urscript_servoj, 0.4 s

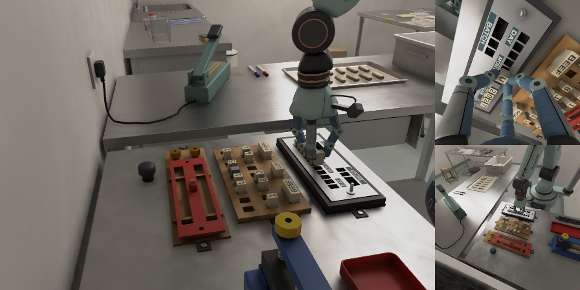R joints 18 15 129 2 36 -25, 316 -109 56, -9 1 -100, 99 9 -9, 11, tips 0 -25 149, 6 4 144, -6 4 144. Torso joints 289. Base. Camera 560 527 420, -6 -89 -46, -100 8 -3
servoj([0.3089, 0.2532, 2.2436, 0.0363, 0.6206, -0.4313])
rq_move(235)
set_thumb([0.000, -0.025, 0.149])
set_index([0.006, 0.004, 0.144])
set_middle([-0.006, 0.004, 0.144])
set_torso([0.289])
set_base([0.000, 0.000, 0.0000])

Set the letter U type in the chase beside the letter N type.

servoj([0.3073, 0.2900, 2.2493, 0.0383, 0.5772, -0.4324])
rq_move(255)
set_thumb([0.000, -0.018, 0.147])
set_index([0.001, 0.000, 0.141])
set_middle([-0.001, 0.000, 0.141])
